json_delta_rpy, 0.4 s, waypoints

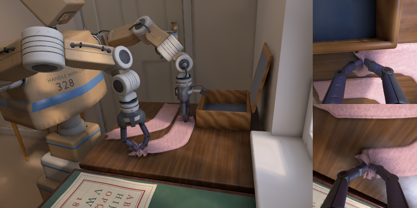R 424 -111 17, 0 0 -100, 78 62 0, 0, tips 0 -1 144, 0 16 145. L 518 137 18, 0 0 -100, 10 -100 0, 0, tips 0 4 146, 0 -12 147. Base. Camera 816 -663 457, -43 81 -39, 90 43 -10

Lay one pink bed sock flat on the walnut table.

{"right": {"position": {"x": -4.1, "y": 5.3, "z": 70.9}, "rotation": {"roll": -0.3, "pitch": 0.0, "yaw": -0.2}, "thumb": {"thumb_x": 0.0, "thumb_y": 27.5, "thumb_z": -20.2}, "index": {"index_x": 0.0, "index_y": -43.4, "index_z": -28.4}}, "left": {"position": {"x": -3.8, "y": 6.2, "z": 72.5}, "rotation": {"roll": 0.4, "pitch": 0.4, "yaw": -0.5}, "thumb": {"thumb_x": 0.0, "thumb_y": -32.4, "thumb_z": -22.7}, "index": {"index_x": 0.0, "index_y": 45.8, "index_z": -33.7}}, "base": {"forward": 0.4, "left": 0.1, "turn_left": 0.0}}
